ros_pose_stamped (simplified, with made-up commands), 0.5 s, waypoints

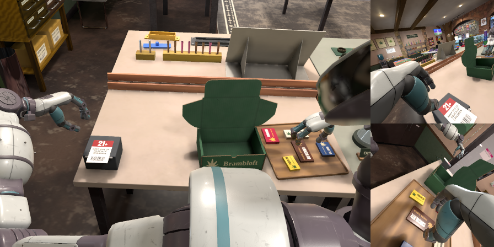R 767 -237 860, 23 2 -97, -10 99 0, 65, tips 21 16 153, 30 100 155, 6 101 155. L 692 612 975, 15 -45 -88, -85 39 -34, 32, tips 21 -32 153, 30 -84 155, 6 -84 154. Base. Camera -138 244 1686, 76 0 -65, 2 -100 3
right_pose: {position: {x: 0.7666, y: -0.2372, z: 0.8603}, orientation: {x: -0.052, y: 0.992, z: 0.004, w: 0.114}}
right_gripper: {position: 0.0646}
right_thumb: {thumb_x: 0.0215, thumb_y: 0.0157, thumb_z: 0.1532}
right_index: {index_x: 0.0297, index_y: 0.1003, index_z: 0.1548}
right_middle: {middle_x: 0.0059, middle_y: 0.1011, middle_z: 0.1545}
left_pose: {position: {x: 0.6918, y: 0.6124, z: 0.9755}, orientation: {x: 0.498, y: -0.832, z: 0.239, w: 0.054}}
left_gripper: {position: 0.0316}
left_thumb: {thumb_x: 0.0213, thumb_y: -0.0322, thumb_z: 0.1529}
left_index: {index_x: 0.0297, index_y: -0.0839, index_z: 0.1546}
left_middle: {middle_x: 0.0060, middle_y: -0.0845, middle_z: 0.1541}
base: {forward: 0.0000, left: 0.0000, turn_left: 0.000}

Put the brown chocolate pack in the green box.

right_pose: {position: {x: 0.7714, y: -0.2295, z: 0.8009}, orientation: {x: -0.053, y: 0.999, z: -0.003, w: -0.001}}
right_gripper: {position: 0.0650}
right_thumb: {thumb_x: 0.0216, thumb_y: 0.0154, thumb_z: 0.1533}
right_index: {index_x: 0.0297, index_y: 0.1010, index_z: 0.1549}
right_middle: {middle_x: 0.0059, middle_y: 0.1013, middle_z: 0.1545}
left_pose: {position: {x: 0.6922, y: 0.6125, z: 0.9752}, orientation: {x: 0.498, y: -0.832, z: 0.239, w: 0.055}}
left_thumb: {thumb_x: 0.0215, thumb_y: -0.0316, thumb_z: 0.1527}
left_index: {index_x: 0.0297, index_y: -0.0836, index_z: 0.1541}
left_middle: {middle_x: 0.0060, middle_y: -0.0848, middle_z: 0.1540}
base: {forward: 0.0002, left: 0.0002, turn_left: 0.000}
